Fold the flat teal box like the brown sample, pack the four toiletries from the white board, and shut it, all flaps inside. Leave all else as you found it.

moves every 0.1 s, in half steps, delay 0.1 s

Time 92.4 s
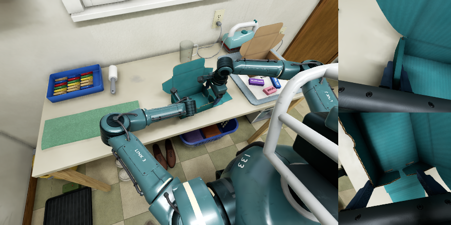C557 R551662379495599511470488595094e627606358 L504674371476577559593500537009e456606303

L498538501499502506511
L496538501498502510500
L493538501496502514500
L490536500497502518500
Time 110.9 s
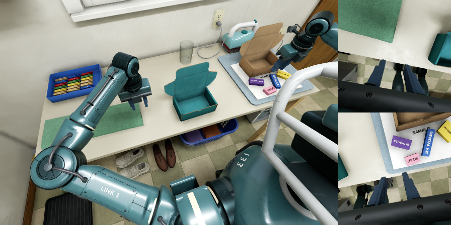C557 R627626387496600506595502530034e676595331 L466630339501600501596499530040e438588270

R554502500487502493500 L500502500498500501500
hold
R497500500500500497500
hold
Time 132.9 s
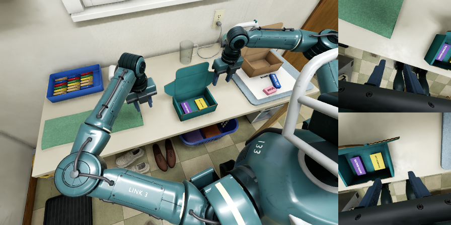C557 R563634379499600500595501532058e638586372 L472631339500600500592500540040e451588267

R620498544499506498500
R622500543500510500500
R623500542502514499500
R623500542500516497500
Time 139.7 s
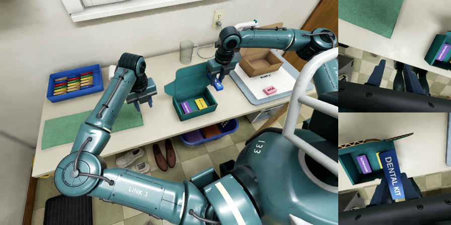C557 R547634373501600500595499532029e622584371 L472631339500600500592500540040e451588267

R403550465e407524483
R419570473e423536485
R434582479e435542486
R455570485e456536489
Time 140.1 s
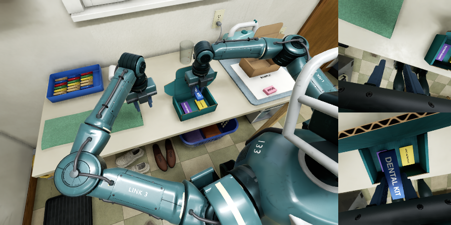C557 R525645365500600500594500533029e598591367 L472631339500600500592500540040e451588267

R479536493e481518495
hold
hold
R501498502
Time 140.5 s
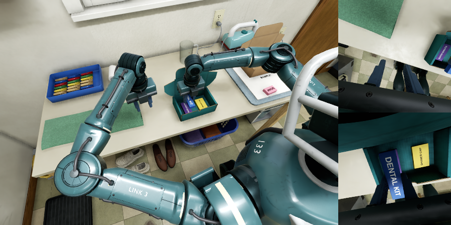C557 R521652364500600500594500533029e595593366 L472631339500600500592500540040e451588267

hold
R500504503
R496526508
R492552512
R492570509
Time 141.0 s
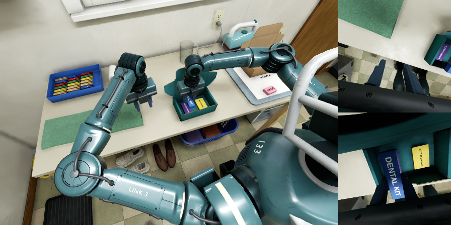C557 R520655365500600500594500533029e594596366 L472631339500600500592500540040e451588267

R495572504
R500556500
R500536500
R500518500
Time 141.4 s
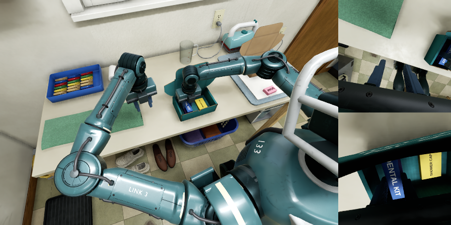C557 R519668366500600500594500533029e593603367 L472631339500600500592500540040e451588267

hold
hold
hold
R500500500500500500527
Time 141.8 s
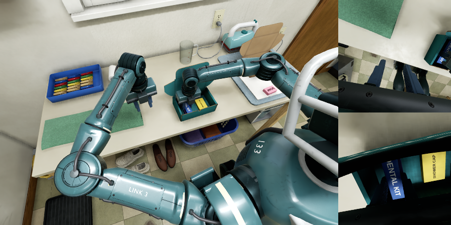C557 R519670366500600500594500533029e593603367 L472631339500600500592500540040e451588267

hold
hold
hold
hold
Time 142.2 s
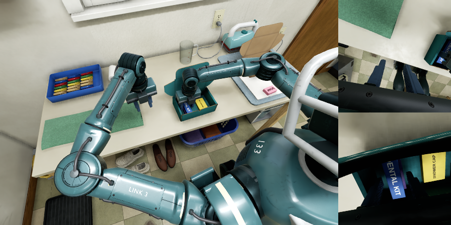C557 R519670366500600500594500533055e593603367 L472631339500600500592500540040e451588267

hold
R500486500e499484498
R500464500
R503434497
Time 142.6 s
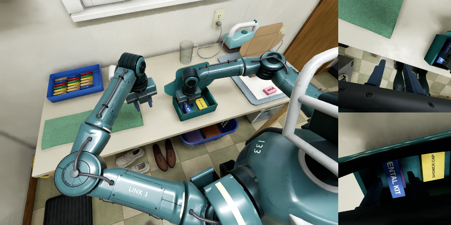C557 R519667366500600500594500533056e593601366 L472631339500600500592500540040e451588267

R507410492
R519392495
R540384501e542436505
R570396513499502498500
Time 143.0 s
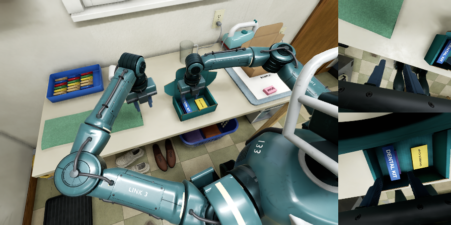C557 R522649365500600501594500533056e596594367 L472631339500600500592500540040e451588267

R596420523497506500500
R615450531499508498500
R628476535500512500500e626488519
R636494535500522500500e634496510
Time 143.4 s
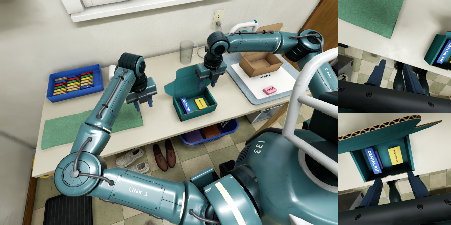C557 R546633370499600500596500528056e621584371 L472631339500600500592500540040e451588267

R636500535499538498500e634502500
R636502535499552498500e628508490
R633502534499558498500e625510479
R637502536499560498500
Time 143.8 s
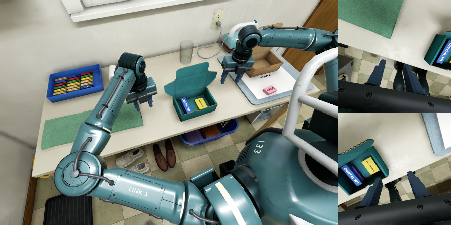C557 R570633376499600500600501501056e642584370 L472631339500600500592500540040e451588267

R637502536499560498500
R637502533499560498500
R634502533500560497500
R633504534500560497500
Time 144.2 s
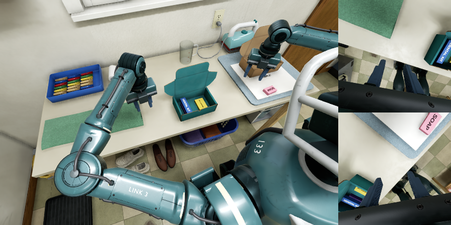C557 R599633383499600500591501459056e667589363 L472631339500600500592500540040e451588267

R630512534499560498500e583534441
R622532530500558500500e570532441
R603558525502556499500
R582578522500550497500
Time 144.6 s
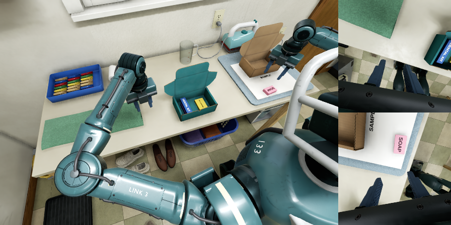C557 R627640390499600500562501422056e687598348 L472631339500600500592500540040e451588267

R566592519500546497500
R546576512502532499500
R524540504502516499500
R506508501500504500500
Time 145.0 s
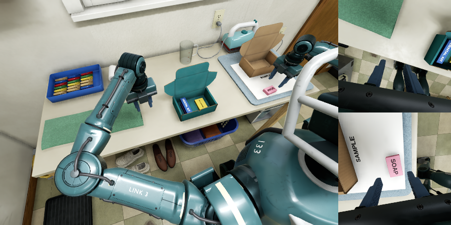C557 R637654393500600500542500409056e692604342 L472631339500600500592500540040e451588267

hold
hold
R500534497
R501566494500498500500
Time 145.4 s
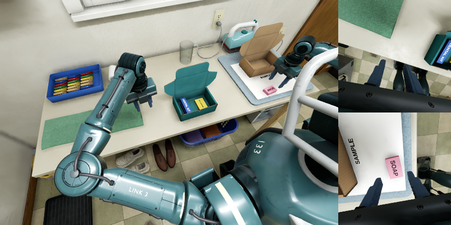C557 R637656393500600500541500409056e692604342 L472631339500600500592500540040e451588267

R501574494
R502554499
R500540500
R500528500
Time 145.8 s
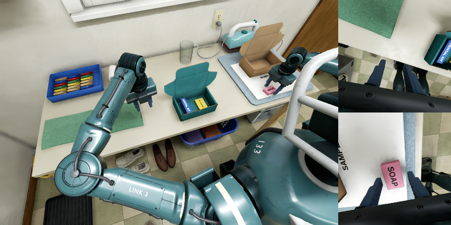C557 R637669392500600500542500409056e692606342 L472631339500600500592500540040e451588267

R500516500
hold
R500500500
hold
R500500500500500500495
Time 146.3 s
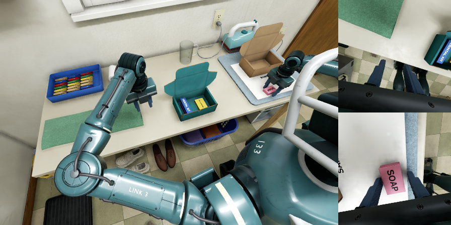C557 R637671392500600500542500409056e692606342 L472631339500600500592500540040e451588267

hold
R500500500500500500495
hold
R500500500500500500495
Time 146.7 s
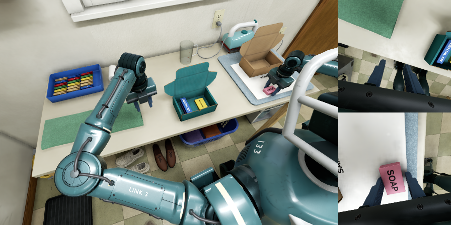C557 R637671392500600500542500409047e692606342 L472631339500600500592500540040e451588267

hold
R500500500500500500495
hold
R500500500500500500495
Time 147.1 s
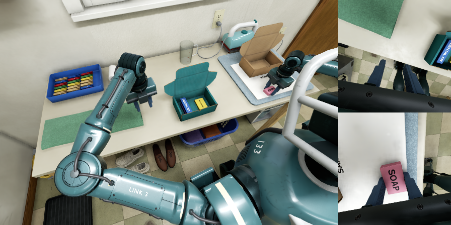C557 R637671392500600500542500409039e692606342 L472631339500600500592500540040e451588267

hold
R500496500
R500482500
R500460500
R497432500
R494412499500498500500
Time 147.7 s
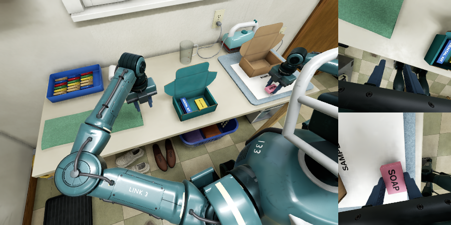C557 R637665392500600500542500409039e692606342 L472631339500600500592500540040e451588267

R485400497500488500500
R472396494500476500500e484470518
R448400490500460500500
R429414485499448498500
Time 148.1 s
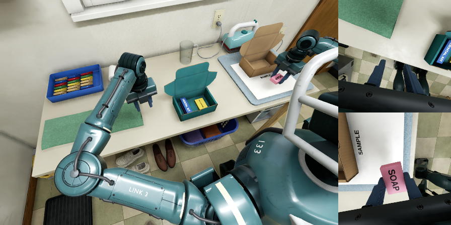C557 R633645391500600500552501415039e691603344 L472630339500600500592500540040e451588267

R411440479499440498500
R400466478500440500500
R390486475498438501500e435462550
R386496473498438501500
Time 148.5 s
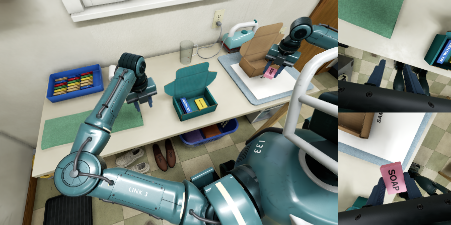C557 R611634387501600500586500449039e678593356 L472631339500600500592500540040e451588267

R385500475500438503500
R385500475500440503500
R385502475500440500500
R385500475500440500500e402480538
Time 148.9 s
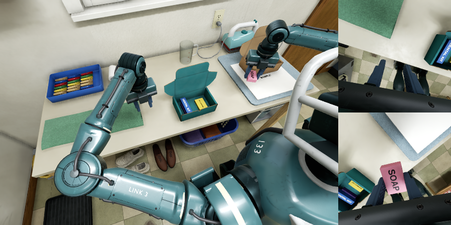C557 R587633381501600500600499491039e660588366 L472631339500600500592500540040e451588267

R386500473501442502500e400482529
R383500473500448503500e395486523
R383506473498462501500e391494518
R381516473500476500500e386498512
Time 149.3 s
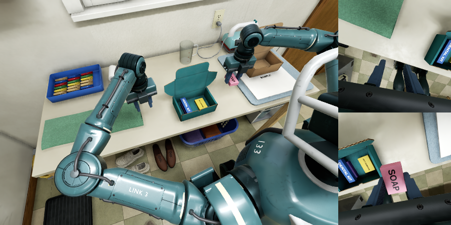C557 R563634376500600499596500527039e638585371 L472631339500600500592500540040e451588267

R396540476501488502500e400510506
R411564479501494502500
R430582487
R444582488
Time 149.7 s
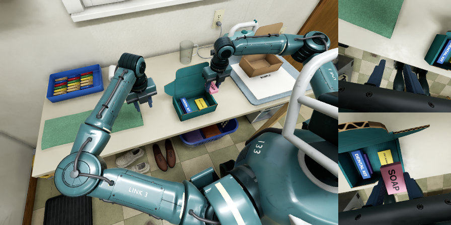C557 R544645371500600500594500533039e619589372 L472631339500600500592500540040e451588267

R469554494
R489518499
hold
hold
